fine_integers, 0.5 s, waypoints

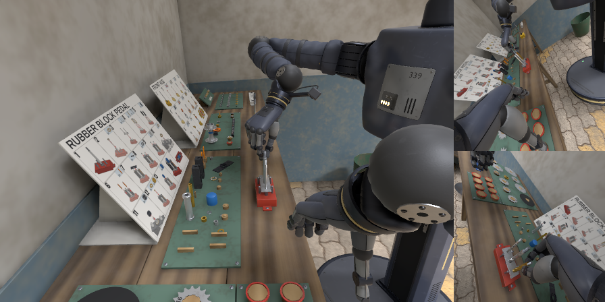R 428 -126 116, 5 2 -100, 94 34 5, 0, tips 16 37 125, 16 57 126, 6 44 66, -10 41 59, -22 41 53. L 496 264 141, 1 0 -100, 11 99 0, 96, tips 15 12 123, 21 -106 124, 4 -106 125, -13 -107 122, -28 -104 102. Base. Camera 708 494 447, -24 -87 -42, -95 30 -7
42847,-12591,11587,17848,25504,600,0,1584,3706,12471,1634,5704,12600,634,4412,6572,-1046,4150,5875,-2176,4057,5302,49613,26440,14064,1702,31278,32,9600,1503,1199,12308,2111,-10566,12424,401,-10620,12530,-1256,-10691,12154,-2816,-10437,10222,0,0,0

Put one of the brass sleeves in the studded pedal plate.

42857,-12595,11314,17850,25489,606,0,1684,4206,12272,1634,5104,12400,627,4397,6586,-1061,4166,5865,-2135,4064,5320,49600,26458,14048,1704,31278,27,9600,1502,1198,12309,2112,-10566,12424,401,-10620,12530,-1256,-10691,12154,-2816,-10436,10223,0,1,-1
